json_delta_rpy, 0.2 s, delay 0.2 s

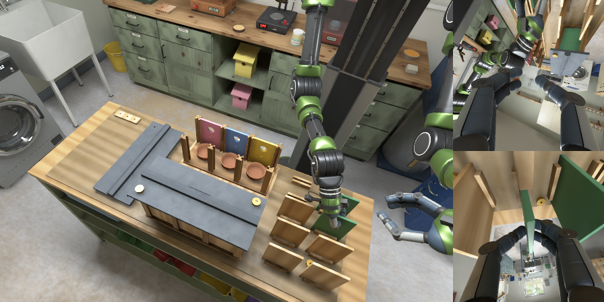R 546 197 148, -19 47 -86, -97 -23 9, 4, tips 0 -11 146, 12 10 147, -12 10 147. L 635 235 423, -29 -76 -58, 95 -18 -25, 21, tips 0 20 146, 12 -18 146, -12 -19 146. Base. Camera 1060 54 936, -53 -33 -78, -56 82 4

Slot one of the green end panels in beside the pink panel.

{"right": {"position": {"x": -7.7, "y": -9.0, "z": 26.3}, "rotation": {"roll": -0.3, "pitch": 0.6, "yaw": -2.0}, "grip": 0.00, "middle": {"middle_x": 0.0, "middle_y": -1.5, "middle_z": -0.6}}}
